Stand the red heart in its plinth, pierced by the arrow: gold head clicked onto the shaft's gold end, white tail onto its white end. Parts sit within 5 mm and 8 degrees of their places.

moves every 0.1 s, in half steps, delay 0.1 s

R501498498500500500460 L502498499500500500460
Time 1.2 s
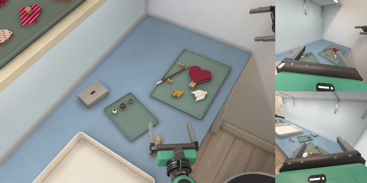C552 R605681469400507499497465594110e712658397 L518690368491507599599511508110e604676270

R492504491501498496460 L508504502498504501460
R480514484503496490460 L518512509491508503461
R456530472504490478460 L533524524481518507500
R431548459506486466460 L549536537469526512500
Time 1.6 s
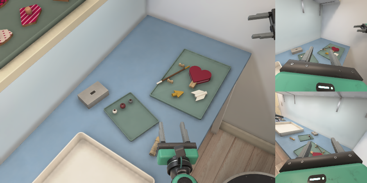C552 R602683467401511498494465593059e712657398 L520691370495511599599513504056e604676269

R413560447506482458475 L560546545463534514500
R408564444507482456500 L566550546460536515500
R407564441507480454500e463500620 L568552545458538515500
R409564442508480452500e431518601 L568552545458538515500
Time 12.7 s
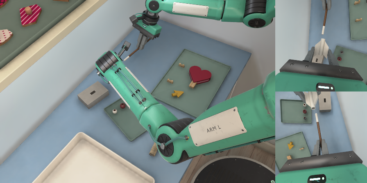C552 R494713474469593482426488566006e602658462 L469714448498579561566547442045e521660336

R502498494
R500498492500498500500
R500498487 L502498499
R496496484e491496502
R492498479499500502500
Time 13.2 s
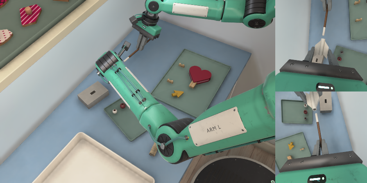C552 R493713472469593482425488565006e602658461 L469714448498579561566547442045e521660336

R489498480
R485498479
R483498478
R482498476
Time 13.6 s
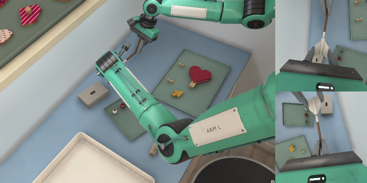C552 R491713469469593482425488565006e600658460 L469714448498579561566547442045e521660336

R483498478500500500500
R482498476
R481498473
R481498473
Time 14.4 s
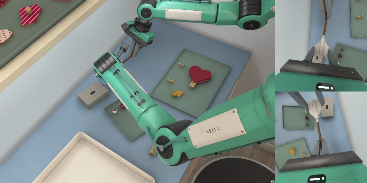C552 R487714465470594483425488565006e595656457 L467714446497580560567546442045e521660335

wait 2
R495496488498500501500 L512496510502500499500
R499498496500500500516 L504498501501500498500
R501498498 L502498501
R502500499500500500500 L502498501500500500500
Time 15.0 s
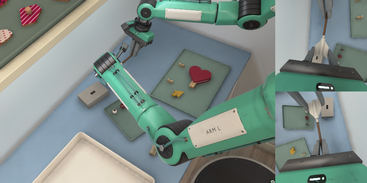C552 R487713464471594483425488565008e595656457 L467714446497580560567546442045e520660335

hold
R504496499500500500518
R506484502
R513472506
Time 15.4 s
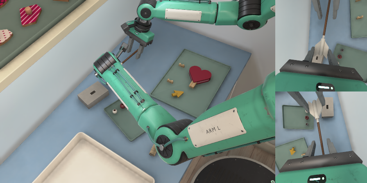C552 R487713464471594483425488565040e595656457 L467714446497580560567546442045e520660335

R528464510499502502500
R547468512498506501500 L502498499
R572492511496514501500e567526513
R590522508493518502500
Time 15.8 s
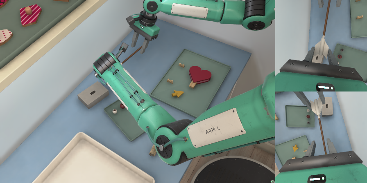C552 R492708466470594483426488566040e601659459 L467714446497580560567546442045e520660335

R605546504493522502500
R610554503491524502540
R612558502491524502540
R610558503493524504540
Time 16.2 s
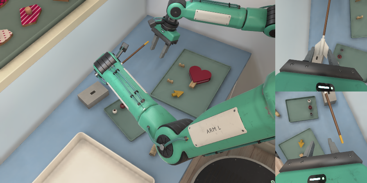C552 R515716468466592483439492579059e622667458 L467714446497580560567546442045e520660335

R612560502493524502540
R610558503493524502500e603512476
R612560504491524502500
R610556503491524503500
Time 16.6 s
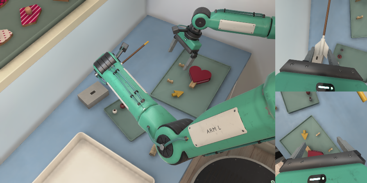C552 R537729469461591485454495589110e645672452 L467714446497580560567546442045e520659335

R608556502493522502500
R598550502495520503500
R577540502496516501500
R549526502496512501500
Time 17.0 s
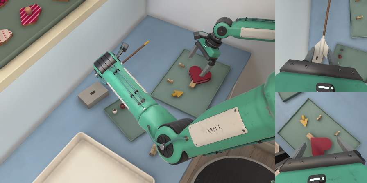C552 R559740470457589486469500595110e665672445 L467714446497580560567546442045e520659335

R523512500
hold
hold
hold
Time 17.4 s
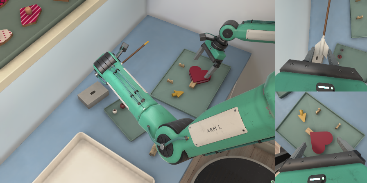C552 R563743470457589486472501596110e670671442 L467714446497580560567546442045e520659335

hold
hold
R499508498
R497518497500502500500
R492532498
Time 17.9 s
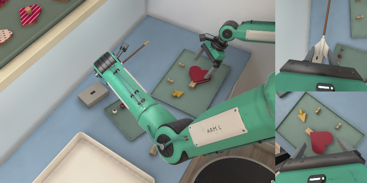C552 R563744470457589486472501596110e669671442 L467714446497580560567546442045e520659335

R488538499501502502500
R488538499e477506501
R490534497e478504504
R494524498
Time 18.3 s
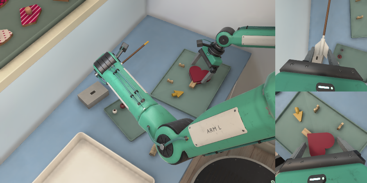C552 R560752470456589487473501596110e665672441 L467714446497580560567546442045e520659335

R497514497
R499506498
hold
hold
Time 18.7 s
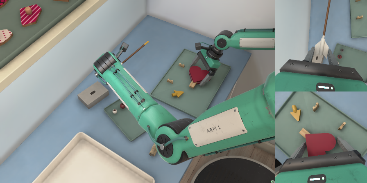C552 R559755470456589487473501596110e663673441 L467714446497580560567546442045e520659335

R502498499500500500460
R502498499500500500460
R502498501500500500460
R500498500500500500490
R500498500500500500490
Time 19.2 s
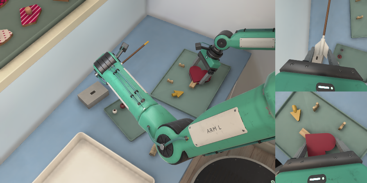C552 R559755470456589487473501596094e663673441 L467714446497580560567546442045e520659335

R501498498500500500490
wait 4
R501484498
R501468498
R491446503504492501500
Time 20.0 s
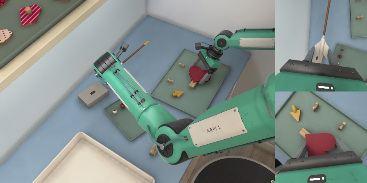C552 R559754470456589487473501596094e663673441 L467714446497580560567546442045e520659335

R480432513508480502500
R456426529514460502500
R438430540518442501500
R420432552524426503500
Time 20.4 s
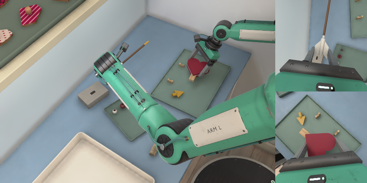C552 R555742472457589486460495592094e663671447 L467714446497580560567546442045e520659335

R417436557526420503500e412464609
R416436559528420504500
R417436557528420504500
R415434556528418504500
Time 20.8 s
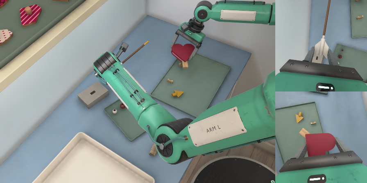C552 R538730484464591481419479555094e647664469 L467715446497580560567546442045e520659335

R417436555529422502500
R424446538524434503500
R433458522518448501500
R455474504510470501500
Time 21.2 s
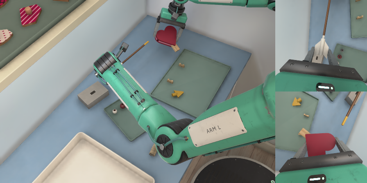C552 R520718495472594481404471500094e626655481 L467714446497580560567546442045e520660335

R474486490506486502500
hold
R497496495
hold
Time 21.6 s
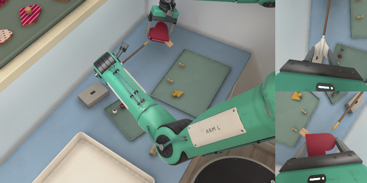C552 R514715495474595482406471484094e619652482 L467714446497580560567546442045e520660335

hold
hold
hold
hold
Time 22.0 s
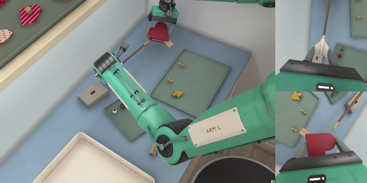C552 R513715495474595482406471484094e618652482 L467714446497580560567546442045e520660335

R502498494
R498498491500498500500
R494500486
R491500483500498500500
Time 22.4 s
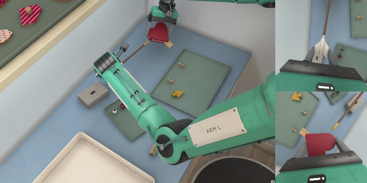C552 R513715494474595482406471483094e618652482 L467714446497580560567546442045e520660335

R489500480
R487496480
R491496483
R493496488
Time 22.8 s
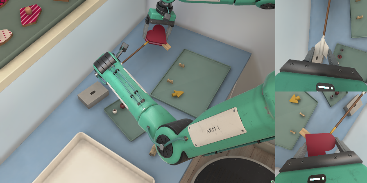C552 R510715490474595482406471483094e616652480 L467714446497580560567546442045e520660335

hold
hold
R502498499
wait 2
R491498487
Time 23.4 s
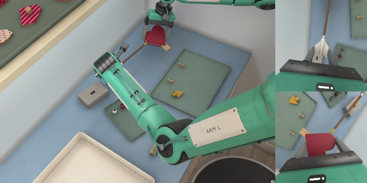C552 R510715489474595482406471483094e615652479 L467714446497580560567546442045e520660335

R481498473
R462498453
R449498439
R438498426e437494467
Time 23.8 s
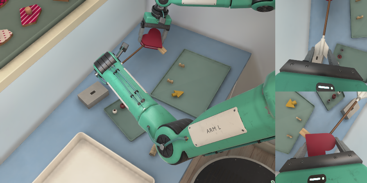C552 R504715483474595481406471483094e611653477 L467714446497580560567546442045e520660335

R437496425e435490466
R438496426
R443496431
R457498448
